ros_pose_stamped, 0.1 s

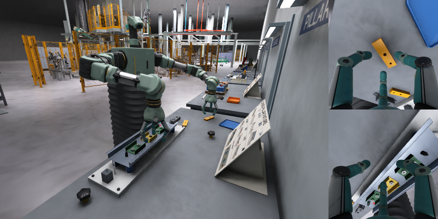R 542 -351 135, 0 0 -100, -96 -28 0, 69, tips 0 -42 147, 37 21 147, -37 21 146. L 517 325 56, 0 0 -100, 97 -24 0, 60, tips 0 38 146, 33 -19 146, -33 -19 146. Base. Camera 980 -823 492, -59 73 -33, 78 63 1
right_pose: {position: {x: 0.5423, y: -0.3513, z: 0.1351}, orientation: {x: -0.802, y: 0.598, z: 0.002, w: 0.001}}
right_gripper: {position: 0.0687}
right_thumb: {thumb_x: 0.0000, thumb_y: -0.0423, thumb_z: 0.1466}
right_index: {index_x: 0.0366, index_y: 0.0211, index_z: 0.1467}
right_middle: {middle_x: -0.0367, middle_y: 0.0214, middle_z: 0.1463}
left_pose: {position: {x: 0.5167, y: 0.3247, z: 0.0560}, orientation: {x: -0.789, y: -0.615, z: 0.001, w: 0.002}}
left_gripper: {position: 0.0599}
left_thumb: {thumb_x: 0.0000, thumb_y: 0.0381, thumb_z: 0.1463}
left_index: {index_x: 0.0327, index_y: -0.0190, index_z: 0.1464}
left_middle: {middle_x: -0.0330, middle_y: -0.0187, middle_z: 0.1463}
base: {forward: 0.0000, left: 0.0000, turn_left: 0.000}

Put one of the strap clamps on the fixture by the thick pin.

right_pose: {position: {x: 0.5424, y: -0.3511, z: 0.1350}, orientation: {x: -0.802, y: 0.598, z: 0.003, w: 0.001}}
right_gripper: {position: 0.0688}
right_thumb: {thumb_x: 0.0000, thumb_y: -0.0427, thumb_z: 0.1465}
right_index: {index_x: 0.0367, index_y: 0.0214, index_z: 0.1466}
right_middle: {middle_x: -0.0367, middle_y: 0.0216, middle_z: 0.1463}
left_pose: {position: {x: 0.5133, y: 0.3213, z: 0.0291}, orientation: {x: -0.786, y: -0.618, z: 0.001, w: -0.002}}
left_gripper: {position: 0.0597}
left_thumb: {thumb_x: 0.0000, thumb_y: 0.0382, thumb_z: 0.1463}
left_index: {index_x: 0.0334, index_y: -0.0194, index_z: 0.1463}
left_middle: {middle_x: -0.0324, middle_y: -0.0186, middle_z: 0.1467}
base: {forward: -0.0001, left: 0.0000, turn_left: 0.000}
